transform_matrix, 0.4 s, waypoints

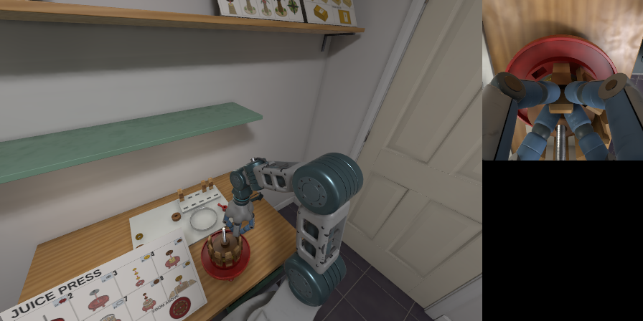R 382 -113 155, -1 10 -99, -72 69 7, 14, tips 0 -17 156, 17 0 157, 0 16 157, -16 0 157. Base. Camera 14 114 781, 69 -46 -55, -55 -83 0
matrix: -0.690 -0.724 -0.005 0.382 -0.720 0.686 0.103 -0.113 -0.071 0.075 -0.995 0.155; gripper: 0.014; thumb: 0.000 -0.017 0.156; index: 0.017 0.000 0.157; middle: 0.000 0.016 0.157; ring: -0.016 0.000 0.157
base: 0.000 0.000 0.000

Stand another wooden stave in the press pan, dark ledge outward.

matrix: -0.697 -0.717 0.000 0.382 -0.713 0.692 0.110 -0.113 -0.079 0.077 -0.994 0.141; gripper: 0.000; thumb: 0.000 -0.005 0.150; index: -0.003 0.000 0.145; middle: 0.000 -0.003 0.146; ring: 0.004 0.000 0.146
